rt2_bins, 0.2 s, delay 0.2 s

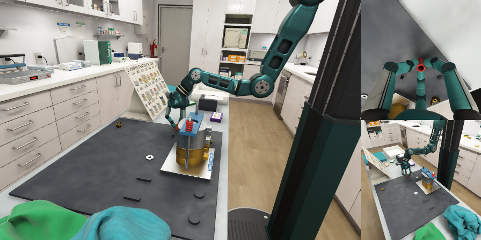R 504 -16 915, 0 0 -100, -98 -19 0, 13, tips 0 -15 151, 13 8 152, -13 8 151. Base. Camera 397 826 1287, 10 -92 -38, -99 -13 5

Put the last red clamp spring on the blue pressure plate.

0 128 129 131 128 128 129 255 128 128 128 128 128 128 128 128 128 128 128 128
